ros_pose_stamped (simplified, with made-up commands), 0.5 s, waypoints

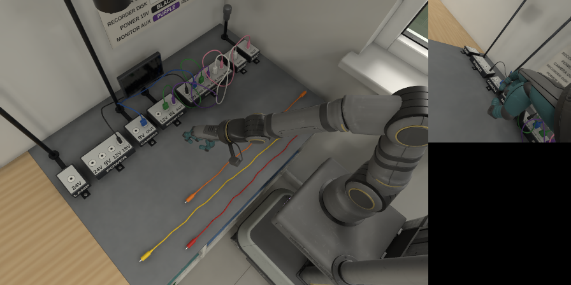R 479 227 929, 20 24 -95, 87 39 29, 12, tips 15 22 90, 15 56 92, 5 37 62. Base. Camera 213 452 1655, 29 -34 -90, -69 -72 5
pose: {position: {x: 0.4789, y: 0.2267, z: 0.9289}, orientation: {x: 0.527, y: 0.835, z: 0.158, w: 0.023}}
gripper: {position: 0.0118}
thumb: {thumb_x: 0.0145, thumb_y: 0.0221, thumb_z: 0.0904}
index: {index_x: 0.0148, index_y: 0.0564, index_z: 0.0916}
middle: {middle_x: 0.0054, middle_y: 0.0367, middle_z: 0.0624}
base: {forward: 0.0000, left: 0.0000, turn_left: 0.000}

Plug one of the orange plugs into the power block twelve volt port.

pose: {position: {x: 0.4091, y: 0.2794, z: 0.8882}, orientation: {x: 0.666, y: 0.700, z: 0.189, w: -0.177}}
gripper: {position: 0.0121}
thumb: {thumb_x: 0.0145, thumb_y: 0.0219, thumb_z: 0.0905}
index: {index_x: 0.0148, index_y: 0.0565, index_z: 0.0915}
middle: {middle_x: 0.0054, middle_y: 0.0367, middle_z: 0.0625}
